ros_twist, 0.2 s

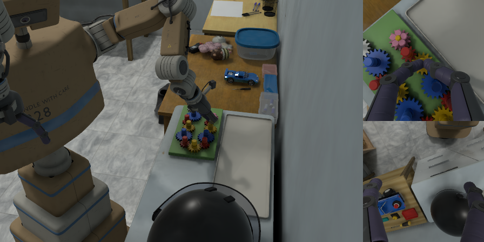R 345 -277 356, 0 0 -100, 0 100 0, 126, tips 0 -74 146, 0 74 147. L 405 382 68, 14 50 -85, 96 -27 0, 0, tips 0 7 146, 0 -6 146. Base. Camera 921 -544 856, -45 66 -60, 83 56 0

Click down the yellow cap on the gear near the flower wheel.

right_twist: {linear: {x: -0.004, y: 0.000, z: 0.002}, angular: {x: 0.00, y: 0.00, z: 0.00}}
right_gripper: {position: 0.126}
right_thumb: {thumb_x: 0.000, thumb_y: 0.000, thumb_z: 0.000}
right_index: {index_x: 0.000, index_y: 0.000, index_z: 0.000}
left_twist: {linear: {x: 0.023, y: -0.141, z: 0.013}, angular: {x: 0.00, y: 0.00, z: 0.00}}
left_gripper: {position: 0.000}
left_thumb: {thumb_x: 0.000, thumb_y: 0.000, thumb_z: 0.000}
left_index: {index_x: 0.000, index_y: 0.000, index_z: 0.000}
cmd_vel: {linear: {x: 0.000, y: 0.000}, angular: {z: 0.00}}
